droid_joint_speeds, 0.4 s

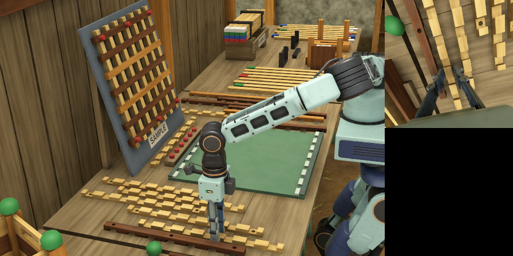R joints 91 -72 119 86 68 64 13, 371 450 33, 0 0 -100, 0 -100 0, 30. Torso joints 385. Base. Camera -4 1531 873, 33 -84 -42, -94 -34 -6

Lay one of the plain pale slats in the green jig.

[0.01, -0.02, 0.02, -0.01, 0.01, -0.02, 0.00, 0.92, 0.000, 0.000, 0.000, 0.000]
